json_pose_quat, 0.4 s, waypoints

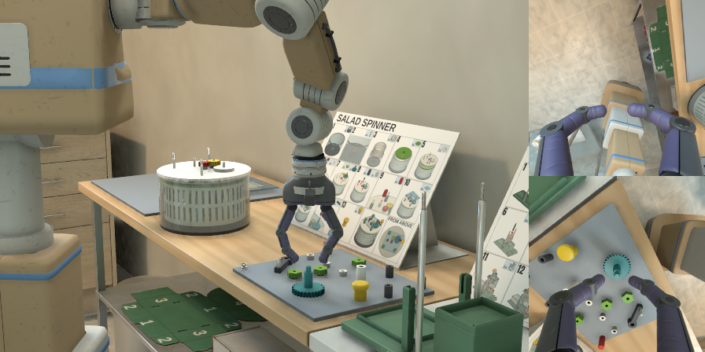R -3 -540 79, 0 0 -100, -1 100 0, 34, tips 0 -26 146, 0 25 147. L 480 176 252, -2 1 -100, 32 -95 -2, 26, tips 0 22 130, 0 -21 130. Base. Camera -1320 -586 500, 97 9 -21, 9 -100 -1
{"right": {"position": [-0.003, -0.540, 0.079], "rotation": [0.000, 0.006, -1.000, 0.000], "gripper": 0.034, "thumb": [0.000, -0.026, 0.146], "index": [0.000, 0.025, 0.147]}, "left": {"position": [0.480, 0.176, 0.252], "rotation": [0.008, -0.987, -0.162, 0.007], "gripper": 0.026, "thumb": [0.000, 0.022, 0.130], "index": [0.000, -0.021, 0.130]}, "base": [0.000, 0.000, 0.000]}

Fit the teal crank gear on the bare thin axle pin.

{"right": {"position": [-0.002, -0.540, 0.042]}, "left": {"position": [0.481, 0.176, 0.251], "gripper": 0.027}}
